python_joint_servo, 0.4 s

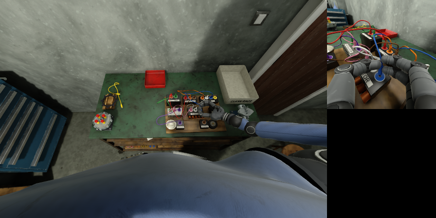R joints 37 71 -99 110 25 10 138, 578 -278 912, 61 72 -34, 77 -64 4, 0, tips 0 -12 159, 15 8 159, -15 12 161. Torso joints 943. Base. Head 0 62. Camera 118 -10 1739, 47 1 -88, 0 -100 -1
arm.servo_j([0.640, 1.236, -1.731, 1.914, 0.432, 0.176, 2.402])
arm.gripper.move(0.000)
arm.move_thumb(0.000, -0.012, 0.159)
arm.move_index(0.015, 0.008, 0.159)
arm.move_middle(-0.015, 0.012, 0.161)
torso.move(0.943)
base.move(0.000, 0.000, 0.000)
head.move(0.000, 1.082)

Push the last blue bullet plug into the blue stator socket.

arm.servo_j([0.635, 1.226, -1.730, 1.902, 0.434, 0.177, 2.402])
arm.move_thumb(0.000, -0.004, 0.154)
arm.move_index(0.015, 0.004, 0.157)
arm.move_middle(-0.015, 0.004, 0.157)
